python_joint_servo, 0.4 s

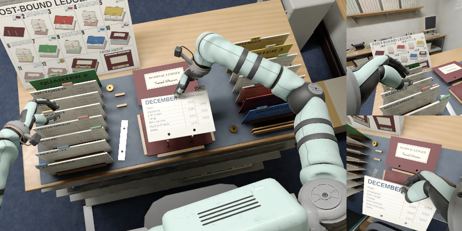R joints 63 33 -55 79 126 -100 114, 441 -13 156, -67 60 -44, 49 -9 -87, 0, tips 16 47 96, 17 56 106, 3 54 106. L joints 1 71 6 115 100 -55 50, 438 337 233, 13 -61 -78, -99 -8 -11, 13, tips 13 -27 105, 18 -52 105, 4 -52 105. Torso joints 377. Base. Camera 57 90 1132, 32 -8 -95, -21 -98 1
right.servo_j([1.097, 0.577, -0.960, 1.381, 2.195, -1.746, 1.992])
right.gripper.move(0.000)
right.move_thumb(0.016, 0.047, 0.096)
right.move_index(0.017, 0.056, 0.106)
right.move_middle(0.003, 0.054, 0.106)
left.servo_j([0.013, 1.237, 0.097, 2.004, 1.742, -0.962, 0.869])
left.gripper.move(0.013)
left.move_thumb(0.013, -0.027, 0.105)
left.move_index(0.018, -0.052, 0.105)
left.move_middle(0.004, -0.052, 0.105)
torso.move(0.377)
base.move(0.000, 0.000, 0.000)

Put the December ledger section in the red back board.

right.servo_j([1.089, 0.520, -0.972, 1.288, 2.184, -1.737, 1.954])
right.move_thumb(0.018, 0.057, 0.088)
right.move_index(0.017, 0.047, 0.104)
right.move_middle(0.004, 0.049, 0.105)
left.servo_j([0.013, 1.237, 0.096, 2.005, 1.742, -0.962, 0.870])
left.move_index(0.018, -0.053, 0.105)
